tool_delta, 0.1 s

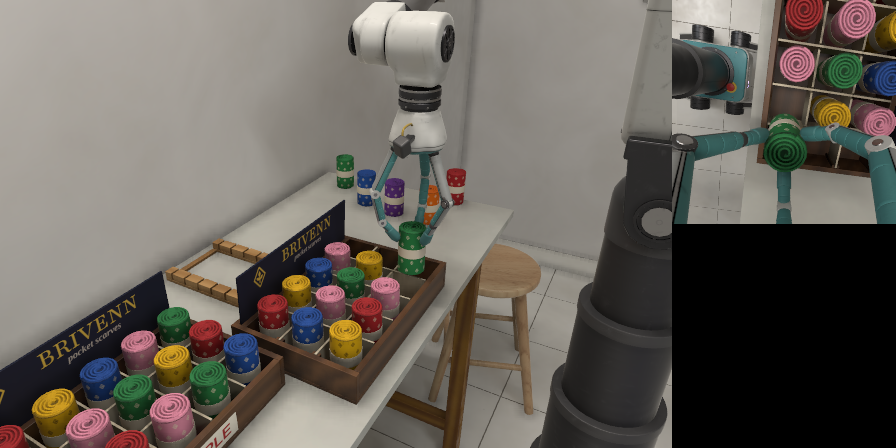R 114 399 738, 0 100 0, -60 0 80, 38, tips 0 -24 199, 22 13 199, -23 13 199. Base. Camera 531, -1 46 89, 100 2 0

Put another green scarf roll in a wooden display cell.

R526489503500500486485t500512497i481490494m520491494 B500500500
